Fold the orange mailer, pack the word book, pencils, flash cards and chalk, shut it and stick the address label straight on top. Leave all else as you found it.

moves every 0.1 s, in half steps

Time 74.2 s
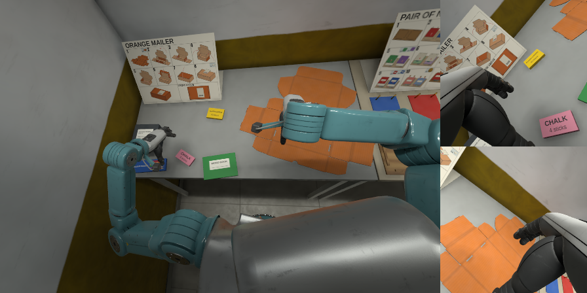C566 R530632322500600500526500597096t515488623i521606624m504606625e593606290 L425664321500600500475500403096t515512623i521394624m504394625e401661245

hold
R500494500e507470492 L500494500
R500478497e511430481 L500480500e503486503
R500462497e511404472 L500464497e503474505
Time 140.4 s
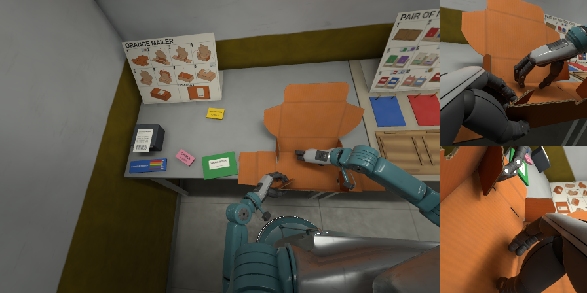C566 R561702315503597526405495531044t511519623i520576625m504580625e642674260 L534697287582557501492512401023t516469624i521428625m504433625e483674193

L497502500i500504500m500504499
L496500502t500498500
L496500502t500497500i500502500
Lt500495499i500503499m500503499
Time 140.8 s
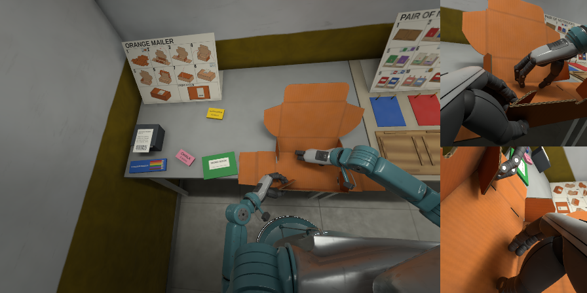C566 R561702315503597526405495531044t511519623i520576625m504580625e642674260 L533697287582557500492512401019t516467623i521432625m504435625e482673192

Lt500494498i500504499m500504499
Lt500493498i500504499m500505499
L496500505t500493498
L493498508496500499500t500492498i500503499m500504499
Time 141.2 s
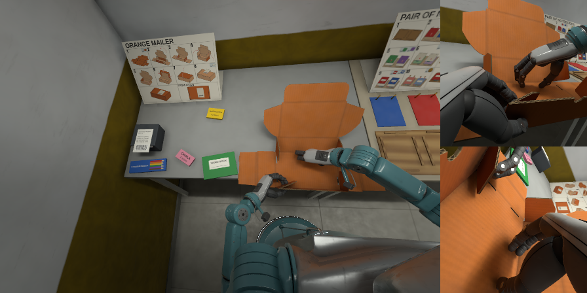C566 R561702315503597526405495531044t511519623i520576625m504580625e642674260 L533697287582557500492512401013t516465623i521435624m504438624e482673192

L491498508493498499500t500492497i500504499m500504499
L491498508493498502500t500492497i500504499
L491498508t500497499i500501500m500501500
L485496508497500500500t500502500i500498500m500498500
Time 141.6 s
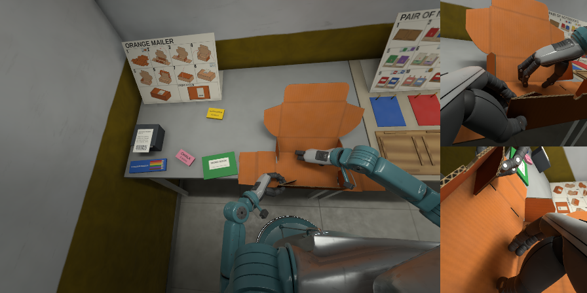C566 R561702315503597526405495531044t511519623i520576625m504580625e642674260 L531697288582558499493508401008t516462622i521437623m504441624e481674194

L481498510
L481498510t500502500i500498500m500497500
L472498511t500499500m500499500
L458498512500498500500t500499500m500499500
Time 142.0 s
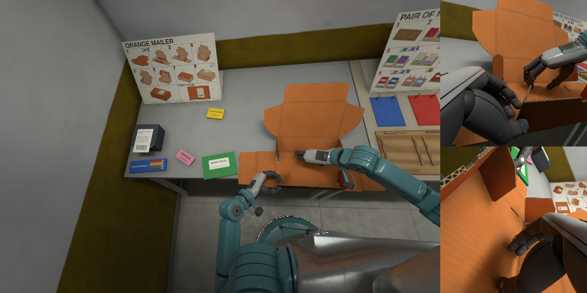C566 R561702315503597526405495531044t511519623i520576625m504580625e642674260 L527696290582557498493507400016t516467623i521434624m504438624e478673196

L461500511t500507501i500493501m500492501
L479502506t499515501i500488501m500487501
Li500489501m500488501
Lt499510501i500495501
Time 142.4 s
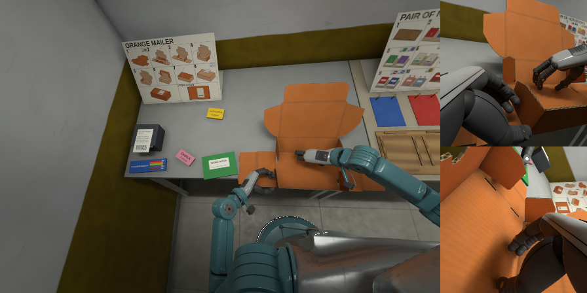C566 R561702315503597526405495531044t511519623i520576625m504580625e642674260 L522696291582557499494507400038t515478624i521424625m504426625e475673196

hold
Lm500499500
hold
L500502503
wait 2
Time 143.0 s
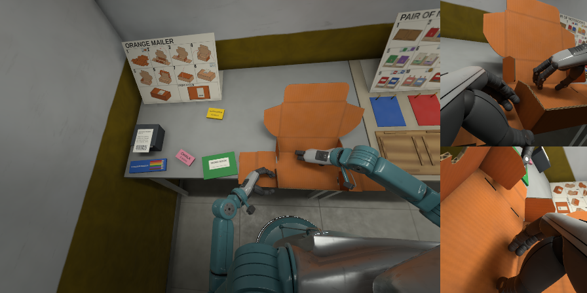C566 R561702315503597526405495531044t511519623i520576625m504580625e642674260 L522696291582557499494507400044t515483625i521423625m504424625e475673196

L500502503
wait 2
R518486492t504501501i501497500m500494500 L461496490i500501500e486488488
R533448486t505513499i501490499m500491499 L426494478501500498500e474474475
R540414484t504527494i500481496m501487498 L421498469502492491500e489470464
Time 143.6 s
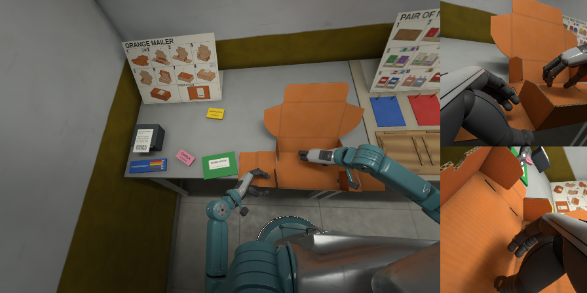C566 R565697314504597524405496531038t515521624i521573625m504575625e644673261 L514695289582557499494507400044t515483625i521423625m504424625e472670194

R544410483497500500500t504535488i499477493m501486496 L437506466500484484500e517478456
R547430498486496501500t499493502i500503502m500501501 L457512468500480479500
R545452518473490503500t498482506m500503503 L470516471500478476500
R542474531468488504500t498480506m500505503 L475518473500476476500e540490466
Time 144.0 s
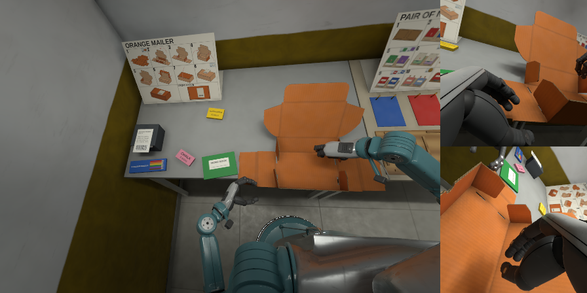C566 R574683313502599515404498528020t516532623i521565625m504569625e650666266 L504697283589545511509508401044t515483625i521424625m504424625e478667185

R537486534466488505500 L478520473500476476500e529486470
R524494524478492504500i500501500 L484514481500484484500e514488481
hold
L500502500
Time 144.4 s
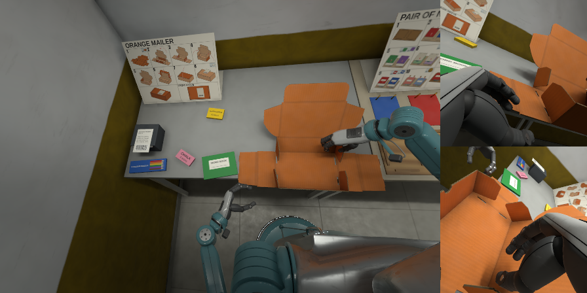C566 R579681317499600500403499522030t515525624i521569626m505570626e651662271 L500699279591535522521506402044t515483625i521424625m504424625e482665181

hold
hold
R514498515486494501500 L491510492501492490500e507496492
R526496528475490502500 L483524486500482482500e513496491
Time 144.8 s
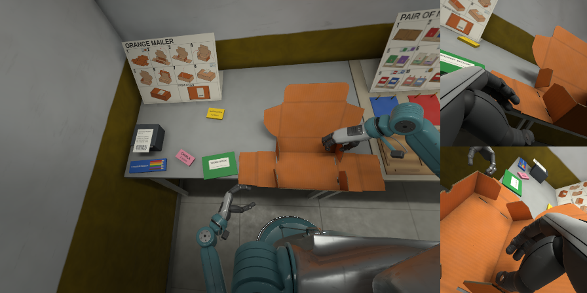C566 R581680319499600493402500520030t515525624i521569626m505570626e651661272 L499700278592531526525505403044t515483625i521424625m504424625e483665181

R532494536468488504500 L481552491498478477500e510504501
R532496536468488504500 L482572506498478477500e500518521
R532498536468488504500 L487560539500484484500e493532542
R529506528469488505500 L496534565499490492500e491538553
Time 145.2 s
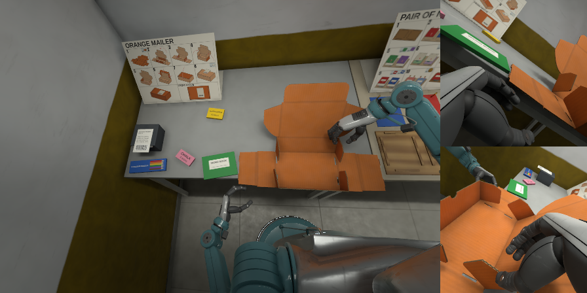C566 R588680325497595470401500511030t515525624i521569626m505570626e647654280 L496711284591518538539501408044t515483625i521424625m504424625e483668185

R520534499479492503500 L501514551e493524536
R508562467492496501500 L501504520
R499576449 L502500501
R498572451500500500500
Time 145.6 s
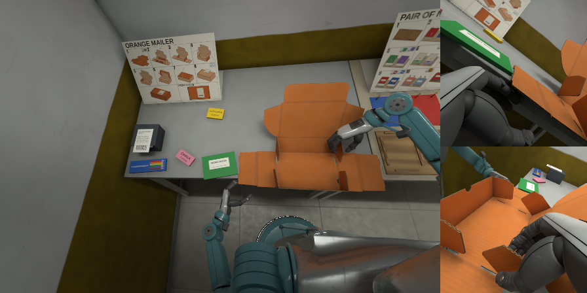C566 R589692318497593463400500508030t515525624i521569626m505570626e647658277 L496713288590518539540500408044t515483625i521424625m504424625e482671189

R498546469
R499518489
hold
Rt500503500i500496500m500497500
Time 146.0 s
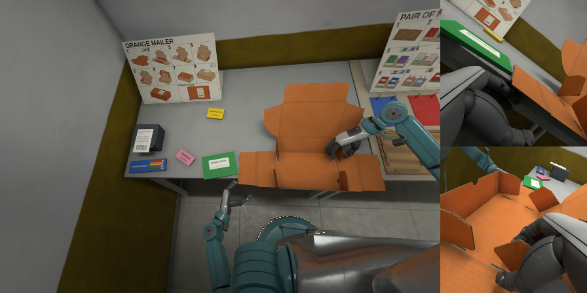C566 R589696315497593463400500508030t515525624i521569626m505569626e648661273 L496713288590518539540500408044t515483625i521424625m504424625e483671189

Rt500505500i500494500m500494500
Ri500494500
Rt500504500i500494500m500494500
Rt500504500i500494500m500494500
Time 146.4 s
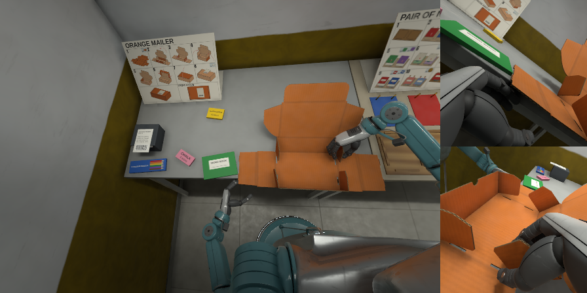C566 R589696316497593463400500508017t515530624i521562626m505562626e648661273 L496713288590518539540500408044t515483625i521424625m504424625e483671189

Ri500494499m500494499
Rt500504500i500493499m500494499
Rt500504500i500494500m500495500
Rt500504500m500496500
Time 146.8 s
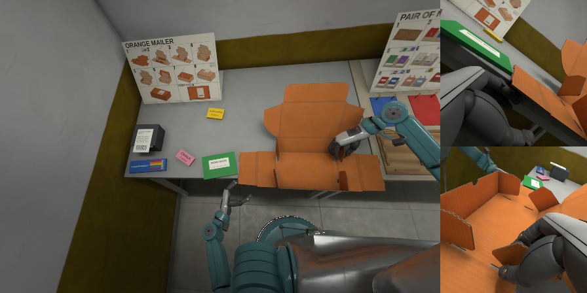C566 R589696316497593463400500508007t515534624i521555625m505556625e648661273 L496713288590518539540500408044t515483625i521424625m504424625e483671189

Rt500504500i500495500m500495500
Rt500504500
hold
Rt501513495i499491496m500497497
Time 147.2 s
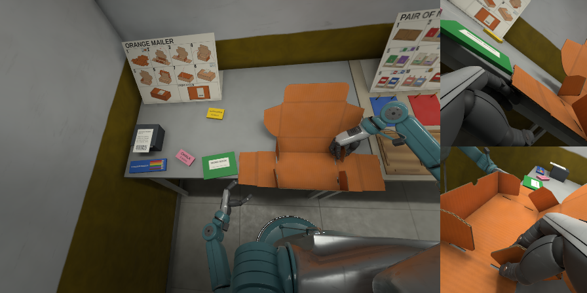C566 R589696316497593463400500508000t515536625i521551626m505553626e648661273 L496713288590518539540500408044t515483625i521424625m504424625e483671189

Rt503526488i498483491m500492495
R500502497503500500500t505535481i498477487m500489493
R498510487514500499500
R494520479525500498500m501489494
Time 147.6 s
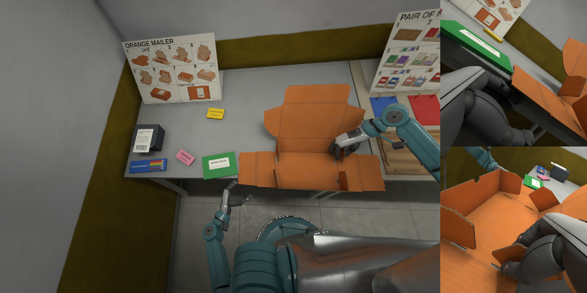C566 R588697315497594467400500508000t515539624i521550625m503552624e649662271 L496713288590518539540500408044t515483625i521424625m504424625e483671189

R497528476531500498500
R499532480530500496500i498477487
R500536487518500497500
R502538494 L499494502503502500500
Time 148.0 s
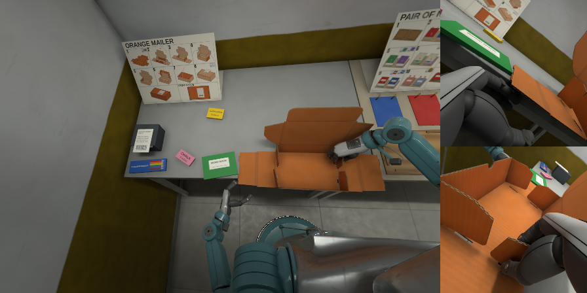C566 R587701312499599487400500508000t516539623i521551625m503551623e654666264 L496712288590518539540500408044t515483625i521424625m504424625e483671189

R504530498 L497468503510506504500
L496440505519512509500
R504522498 L499434507525518511500
L505444510529520512500
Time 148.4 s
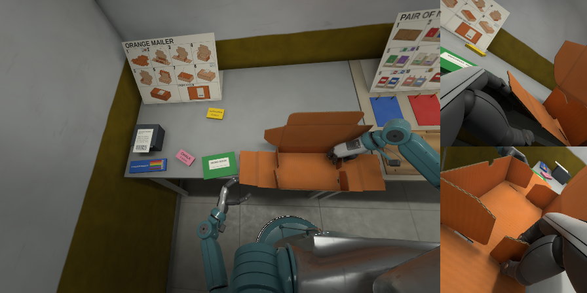C566 R587702312498599488400499508000t516539623i521551625m503551623e654667263 L496701288593518532530516406043t515483625i521424625m504424625e480670189

L509454511531520511500
L511462509531520511500
L512466510529520512500
L515468513529520512500
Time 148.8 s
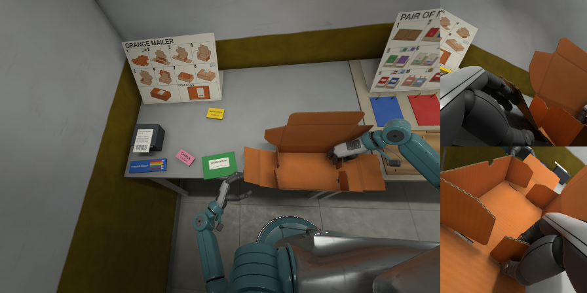C566 R587702312498599488400499509000t516539623i521551625m503551623e654667263 L498694289595520524516535408043t515483625i521425625m504424625e478672194

L519470514529520512500
L519474514528520511500i501498500e481510534
L522474514528520511500
L522474514528518514500t500502500i501495500m500498500
